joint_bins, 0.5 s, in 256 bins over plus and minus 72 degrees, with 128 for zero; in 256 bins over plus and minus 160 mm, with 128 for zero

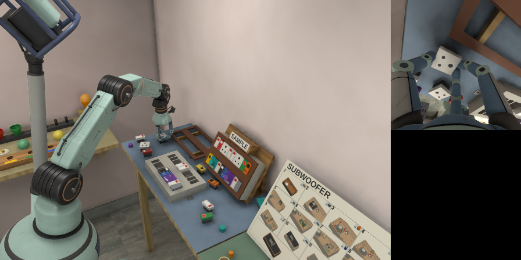R joints -42 44 68 -8 60 131, 443 418 835, 0 0 -100, 9 -100 0, 32, tips 0 -50 147, 9 6 147, -9 6 147. Torso joints 177. Base. Camera 60 -991 1735, 31 80 -51, 93 -38 -2

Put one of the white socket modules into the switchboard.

128 125 128 128 131 126 30 128 129 128 127 127 127 129 127 127 128 128 128 128
